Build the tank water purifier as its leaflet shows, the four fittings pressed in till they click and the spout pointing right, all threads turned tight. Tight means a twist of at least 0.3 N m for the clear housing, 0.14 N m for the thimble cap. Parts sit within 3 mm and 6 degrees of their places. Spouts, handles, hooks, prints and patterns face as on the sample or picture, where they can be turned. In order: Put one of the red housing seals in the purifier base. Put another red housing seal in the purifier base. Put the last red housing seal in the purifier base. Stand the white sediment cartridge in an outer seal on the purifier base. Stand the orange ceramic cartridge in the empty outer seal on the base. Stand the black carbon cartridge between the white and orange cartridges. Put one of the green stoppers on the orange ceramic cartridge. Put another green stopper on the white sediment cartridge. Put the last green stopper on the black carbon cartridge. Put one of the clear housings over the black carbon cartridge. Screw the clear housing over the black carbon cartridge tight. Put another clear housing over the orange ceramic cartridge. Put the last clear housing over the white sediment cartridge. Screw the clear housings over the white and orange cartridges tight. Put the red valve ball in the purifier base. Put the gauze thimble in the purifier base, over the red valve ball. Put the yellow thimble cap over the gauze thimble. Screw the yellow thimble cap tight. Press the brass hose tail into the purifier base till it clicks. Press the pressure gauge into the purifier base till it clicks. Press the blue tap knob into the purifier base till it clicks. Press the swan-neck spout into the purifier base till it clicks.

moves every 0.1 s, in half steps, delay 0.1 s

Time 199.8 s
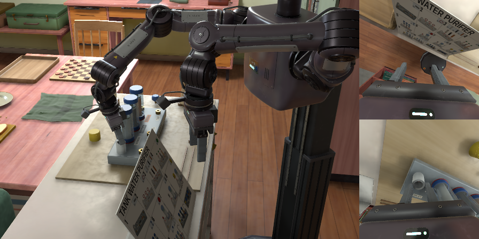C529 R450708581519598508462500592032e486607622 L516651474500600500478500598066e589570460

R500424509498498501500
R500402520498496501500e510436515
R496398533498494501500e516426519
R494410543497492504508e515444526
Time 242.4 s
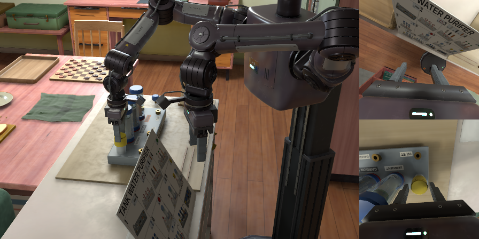C529 R449705580500600500510500401054e488601635 L516651474500600500478500598066e589569460

R503498501501390502500
R503500501500390500500e498502492
R502498499500390500500e498508496
R503498501500390500500
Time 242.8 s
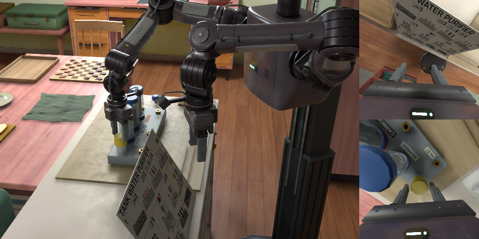C529 R449705580500600500581500442054e488601635 L516651474500600500478500598066e589569460

R503498501500390500500e498502492
R503498501500398500500
R502500504500410500500e498508496
R501498502500438500497
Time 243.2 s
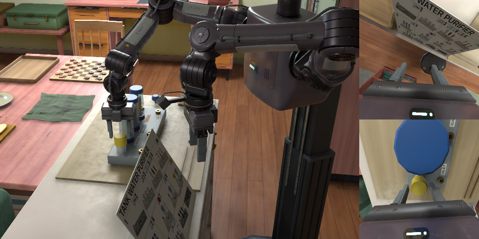C529 R449705580500600500599500515054e488601635 L516651474500600500478500598066e589569460

R503498501500472500496
hold
hold
hold
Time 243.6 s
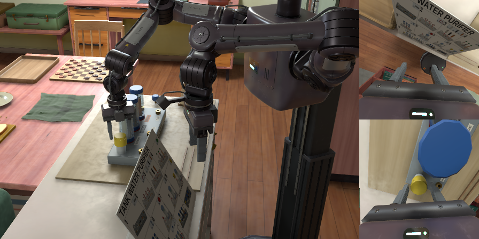C529 R449705580500600500596500527050e488601635 L516651474500600500478500598066e589569460

R503500501500500500497
hold
R501498502500500500497
hold
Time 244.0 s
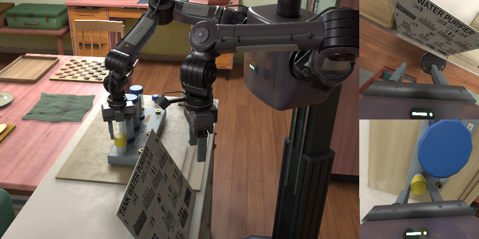C529 R449705580500600500596500527045e488601635 L516651474500600500478500598066e589569460

R504498503500502500497
hold
R504498503500500500500
R504498503500518500500
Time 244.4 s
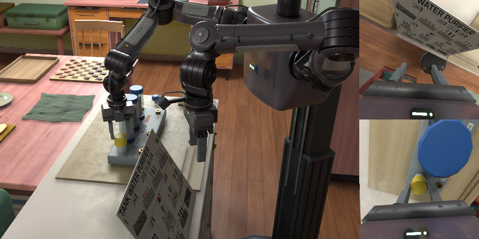C529 R449705580500600500596500527045e488601635 L516651474500600500478500598066e589569460

R504498503500550500500
R504498503500580500500
R504498503500600500500
R503498501500610500500
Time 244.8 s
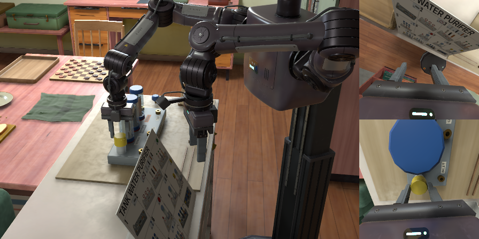C529 R449705580500600500596500472045e488605637 L516651474500600500478500598066e589569460

R503498501500612500500
R503498501498612501500
R504498503498614501500
R504498503500614500500e499504494
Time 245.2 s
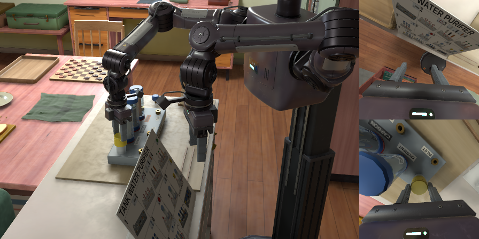C529 R449705580499600500541500409045e488610639 L516651474500600500478500598066e589569460

R502498504500612500500
R502498504500612500500e498500492
R502498504499614498500e498500492
R502498504499614498500e498498492
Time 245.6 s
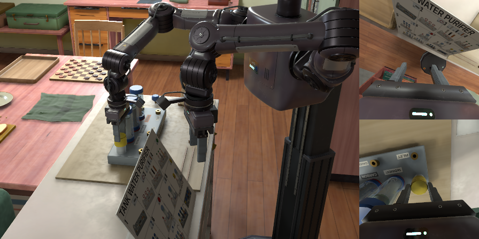C529 R449705580500600500457500410045e488610639 L516651474500600500478500597066e589570460

R502498504500612500500e498500492
R502498504500612500500e498496492
R502498504500614500500
R502498504500614500500e499502494
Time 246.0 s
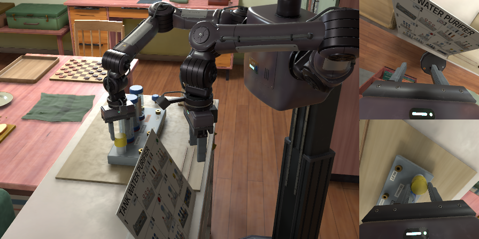C529 R449705580500600500403500475045e488610639 L516651474500600500478500598066e589569460

R504498503500612500500e498498492
R504498505502612499500e498496490
R504498505500614500500
R504498505500606500500e498498490 Le490502502
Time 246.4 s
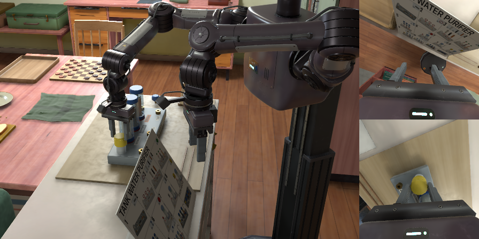C529 R449705580499600499425500566045e488611639 L516651474500600500478500597066e589569460

R504498505499590498500
R504498503502564499500
R504498503502530499508
hold
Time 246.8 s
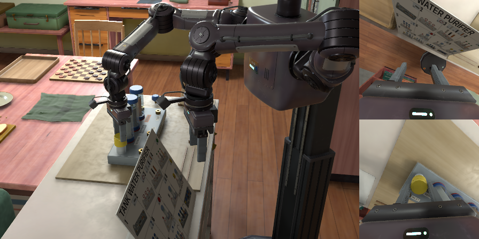C529 R449705580500600500453500588045e488611639 L516651474500600500478500598066e589569460

hold
hold
hold
hold
R501498502500502500510
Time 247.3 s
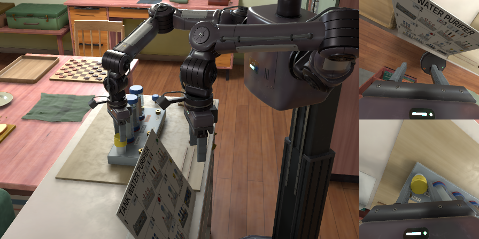C529 R449705580500600500454500589045e488611639 L516651474500600500478500598066e589569460

hold
hold
hold
R504488500e498488496
R504470500e500472496
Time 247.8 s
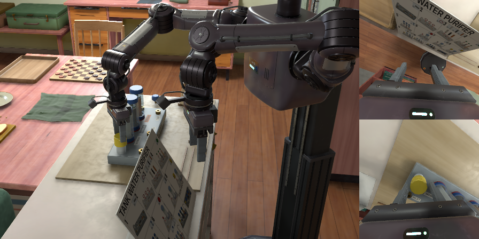C529 R449705580500600500455500589055e488610639 L516651474500600500478500598066e589569460

R503446505e503456496
R503426507500498500500e507444501
R507426510e510448506
R508444512500496500500e509460505
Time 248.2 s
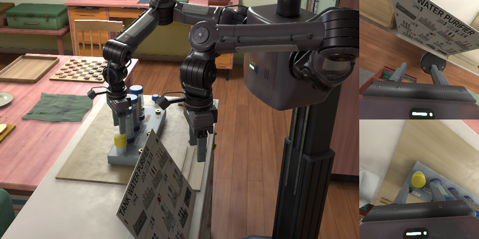C529 R449692581499600500454500589055e490599640 L516651474500600500478500598066e589569460

R508456516500494500500e510464506
R509456524500492500500
R510460531500490500500
R513472532499490498500
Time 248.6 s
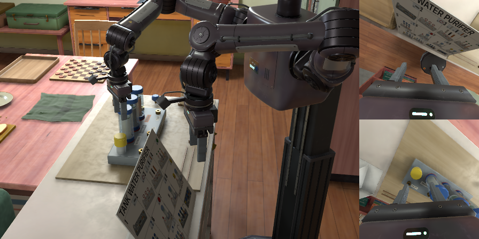C529 R451682585499600500449500586055e493592646 L516651474500600500478500598066e589569460

R514482540500486500500
R519486555500480500500
R525486572500476500500
R530488586500472500500
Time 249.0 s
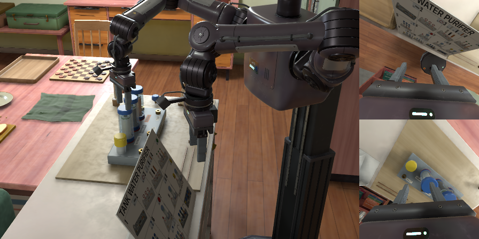C529 R455678598499600499437500577055e498592657 L516651474500600500478500598066e589569460

R527496576502474499500e533502555
R519508549502482499500
R509512524500492500500
R503506507500498500500
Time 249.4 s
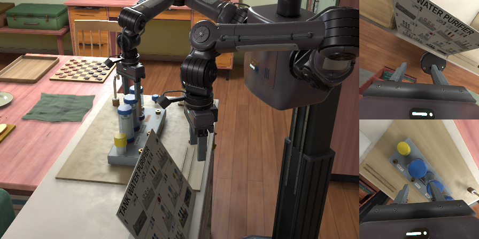C529 R459678610500600500427500568055e503593667 L516651475500600500478500598066e589569460

hold
hold
hold
hold
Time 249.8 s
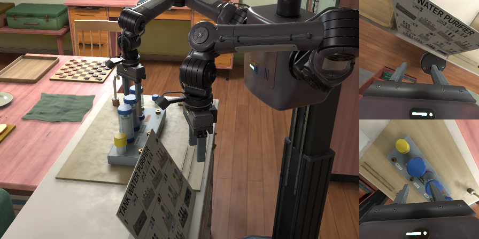C529 R459679610500600500426500568055e504593667 L516651474500600500478500598066e589569460

B500500499
B498495491
B494486476
B490477460
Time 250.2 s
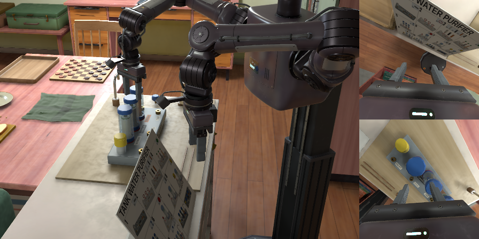C529 R459678613500600500428499569055e507593673 L514651476500600501480499598066e585569463

B487470446
B484465438
B483463435
B484465438
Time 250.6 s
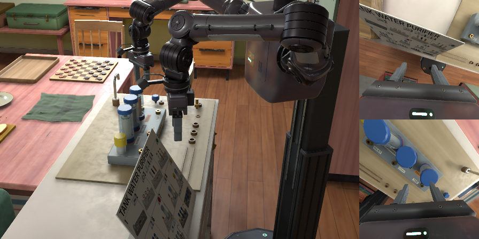C529 R468679653500600500441500581055e527594705 L498651509500600500497500600066e565569484

B486469445
R502496487 B489476456
B493484471
B497493487
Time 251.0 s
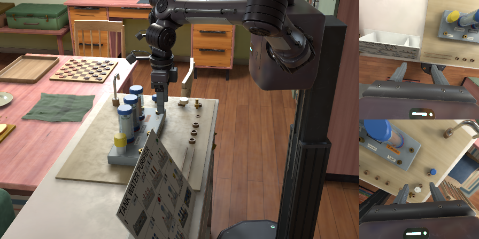C529 R483679687499600499454500589055e545593725 L490650540500600499513501599066e553570501

B499494490
B500487478
B500476461
B499467447
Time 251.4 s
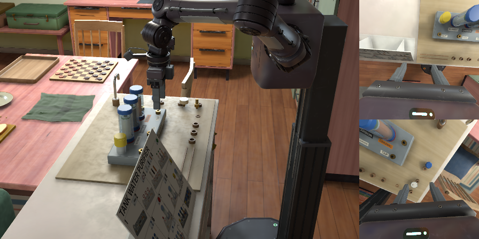C529 R487678695500600501459499591055e553593735 L486652548500600501518499598066e546569511

B497460439
B497458435
B497460437
B498465445
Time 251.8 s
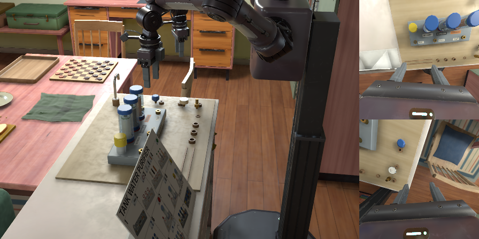C529 R508680738500600499478500597055e581594761 L479651593500600499537501593066e529569542

B498473458
B499484473
B500494489
hold
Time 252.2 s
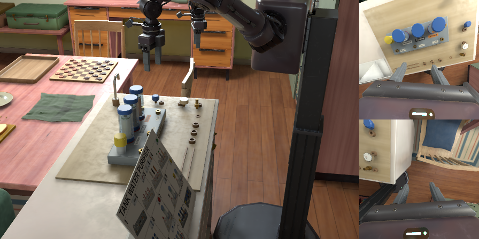C529 R524679757499600500489500599055e594593770 L479651617500600499547501588066e524570557

hold
hold
hold
hold
